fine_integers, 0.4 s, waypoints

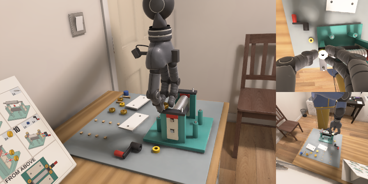R 749 26 149, -1 0 -100, -50 -87 0, 15, tips 0 -20 176, 15 17 177, -15 18 178. Camera 778 612 429, 7 -92 -38, -100 -4 -8
74886,2635,14867,30333,-8066,-76,1497,0,-2007,17622,1517,1691,17715,-1517,1790,17784

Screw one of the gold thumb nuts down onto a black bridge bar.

74841,2443,14742,24764,-19241,-55,121,0,-964,17245,1517,1023,17491,-1517,949,17489
